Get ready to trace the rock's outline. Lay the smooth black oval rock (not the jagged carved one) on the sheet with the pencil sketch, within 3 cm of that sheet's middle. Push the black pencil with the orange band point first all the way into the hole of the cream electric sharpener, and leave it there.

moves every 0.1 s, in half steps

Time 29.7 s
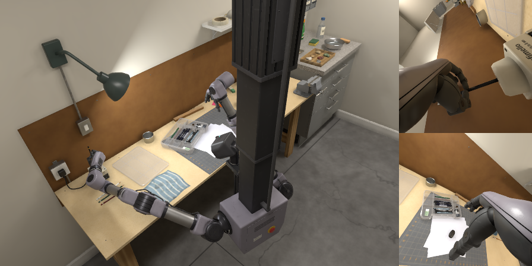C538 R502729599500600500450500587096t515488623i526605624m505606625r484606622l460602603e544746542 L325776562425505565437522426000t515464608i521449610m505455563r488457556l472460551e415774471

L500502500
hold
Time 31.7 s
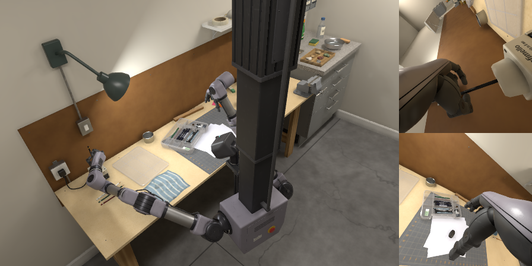C538 R502729599500600500450500587096t515488623i526605624m505606625r484606622l460602603e544746542 L325776562425505565437522426013t515473608i523434610m505456574r489460565l473462559e415774470

L521500479t500509500i501491500
L534496466
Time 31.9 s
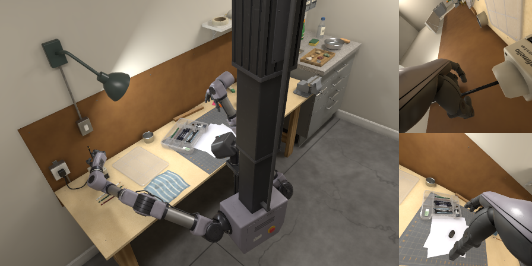C538 R502729599500600500450500587096t515488623i526605624m505606625r484606622l460602603e544746542 L327776560425505565437522425022t515479608i523427610m505456574r489460566l473462559e415772465

L548492457i500497500
L556488450
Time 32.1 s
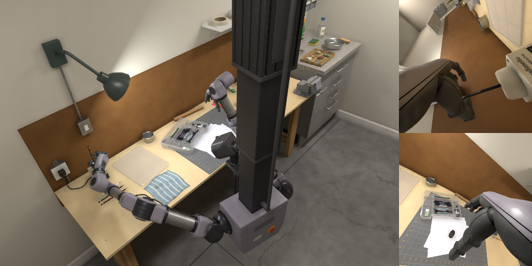C538 R502729599500600500450500587096t515488623i526605624m505606625r484606622l460602603e544746542 L332775555424505565437522425026t515482608i523425610m505456574r489460566l473462559e417769456

L558486447
L551488456
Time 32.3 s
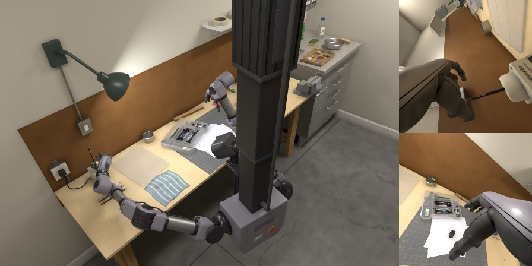C538 R502729599500600500450500587096t515488623i526605624m505606625r484606622l460602603e544746542 L338774550424505565437522425027t515482608i524425610m505456574r489460566l473462559e418769444

L536492470
L520494486
